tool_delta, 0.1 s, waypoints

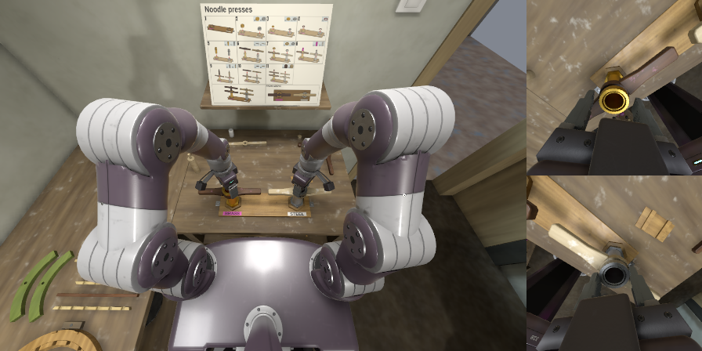R 146 607 336, 0 100 -1, 66 0 75, 52. L -134 607 338, 0 100 0, 63 0 -78, 70. Base. Head 0 57. Camera 756, 0 84 55, 100 0 0

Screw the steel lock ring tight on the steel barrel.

R501500501500500532494 L500499500499501468500 B500500500 E495499
